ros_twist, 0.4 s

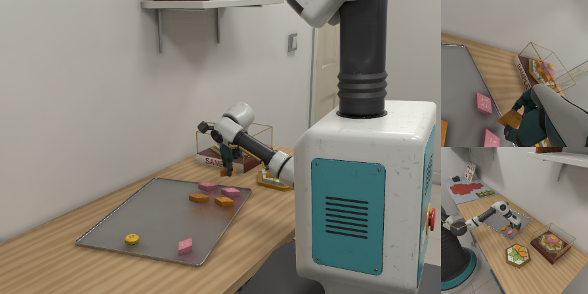R 524 -582 72, -1 0 -100, 63 -77 -1, 16, tips 15 24 124, 15 67 125, 6 44 67, -10 41 60, -21 40 54. Base. Camera -116 653 610, 45 -84 -32, -88 -47 -2

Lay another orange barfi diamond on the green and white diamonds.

twist: {linear: {x: -0.120, y: -0.210, z: 0.001}, angular: {x: 0.01, y: 0.01, z: -0.32}}
gripper: {position: 0.002}
thumb: {thumb_x: 0.000, thumb_y: 0.000, thumb_z: 0.000}
index: {index_x: 0.000, index_y: 0.000, index_z: 0.000}
middle: {middle_x: 0.000, middle_y: 0.000, middle_z: 0.000}
ring: {ring_x: 0.000, ring_y: 0.000, ring_z: 0.000}
little: {little_x: 0.000, little_y: 0.000, little_z: 0.000}
cmd_vel: {linear: {x: 0.000, y: 0.000}, angular: {z: 0.000}}
